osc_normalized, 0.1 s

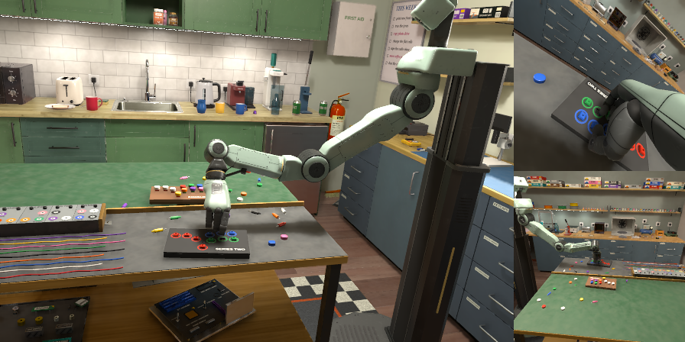R 701 235 35, 0 -1 -100, -14 99 -1, 12, tips 22 34 128, 23 78 130, 8 52 89, -13 48 79. Base. Camera 613 1391 630, -1 -95 -31, -100 -1 7

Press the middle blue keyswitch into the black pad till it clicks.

[-0.001, 0.014, -0.019, 0.000, 0.000, 0.000, 0.80, 0.000, 0.000, 0.000, 0.000, 0.000, 0.000, 0.000, 0.000, 0.000, 0.000, 0.000, 0.000, 0.000, 0.000, 0.000]
